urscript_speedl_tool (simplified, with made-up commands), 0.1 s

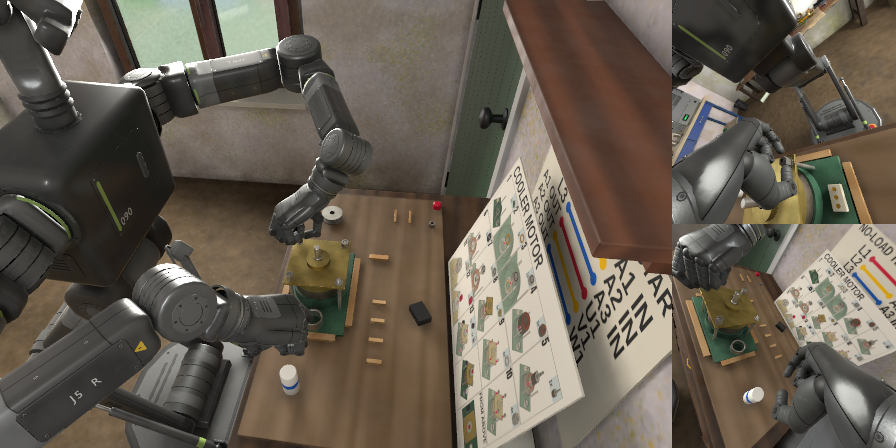R -102 580 334, -1 100 0, 89 1 45, 9, tips 17 30 106, 18 65 108, 6 43 74, -10 40 66, -21 39 59. L -97 640 598, 2 99 -12, 98 0 20, 10, tips 17 -29 106, 18 -64 108, 7 -44 69, -10 -40 61, -22 -40 56. Base. Camera 744, -2 70 71, 100 3 0

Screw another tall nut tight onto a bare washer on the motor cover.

right: speedl(in_tool([0.000, 0.000, 0.000, 0.00, 0.00, 0.00]), a=5)
right: rq_move(231)
right: set_thumb([0.000, 0.000, 0.000])
right: set_index([0.000, 0.000, 0.000])
right: set_middle([0.000, 0.000, 0.000])
right: set_ring([0.000, 0.000, 0.000])
right: set_little([0.000, 0.000, 0.000])
left: speedl(in_tool([-0.004, 0.004, 0.001, -0.08, 0.01, -0.69]), a=5)
left: rq_move(229)
left: set_thumb([0.000, 0.000, 0.000])
left: set_index([0.000, 0.000, 0.000])
left: set_middle([0.000, 0.000, 0.000])
left: set_ring([0.001, 0.002, 0.014])
left: set_little([0.000, 0.000, 0.000])
set_base([0.000, 0.000, 0.00])
